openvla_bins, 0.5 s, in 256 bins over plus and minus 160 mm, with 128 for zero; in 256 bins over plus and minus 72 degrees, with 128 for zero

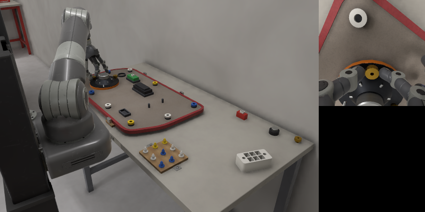R -373 -174 1543, 11 89 45, 38 -45 81, 24, tips 0 -25 176, 30 95 177, 0 23 178, -30 94 177. Base. Camera 1516, -2 -87 -48

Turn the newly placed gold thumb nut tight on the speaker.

128 128 128 127 122 125 44 128 130 128 128 152 112 128 128 128 128 152 112 128 128 128
